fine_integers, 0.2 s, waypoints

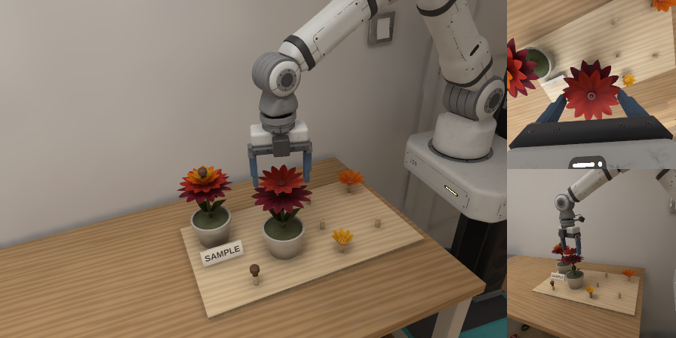R 635 121 1015, 0 0 -100, -98 22 0, 97. Camera 833 745 1449, -19 -83 -53, -96 27 -8
63493,12057,101522,-19651,24510,-2,9678

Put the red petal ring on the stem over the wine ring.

63502,12058,101318,-19647,24506,-5,9659
